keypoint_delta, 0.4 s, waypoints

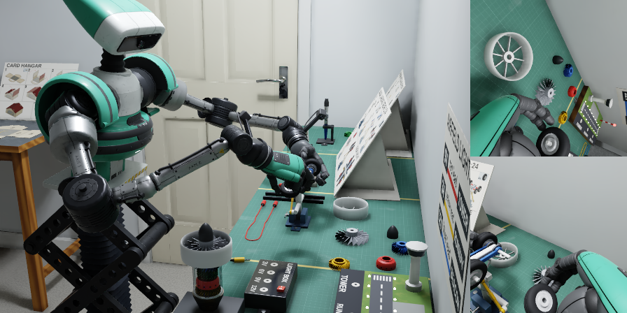R 123 465 1269, 12 87 48, 99 -13 -3, 41, tips 15 17 124, 24 74 126, 6 72 125, -10 43 56, -22 42 51. L 196 466 1423, -18 -9 -98, -59 -79 18, 56, tips 15 -11 124, 24 -82 125, 6 -82 125, -10 -40 64, -22 -40 58. Base. Camera 617, -1 29 96, 100 2 0

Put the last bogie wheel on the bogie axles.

R502498496511492510481500508t500510499i499494499m500495499r500500500l500500500 L506497520494503500501508500t499500500i500500500m500500500r500500502l500500500 B500500500
